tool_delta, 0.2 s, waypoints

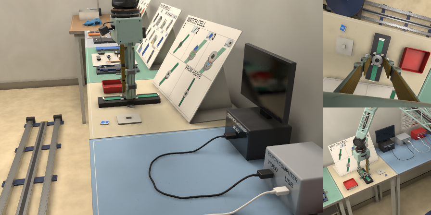R -113 364 1112, 0 100 0, -30 0 95, 51. Base. Camera 414, 0 36 93, 100 0 0

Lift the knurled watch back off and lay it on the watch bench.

R500500500500500500482 B500500500
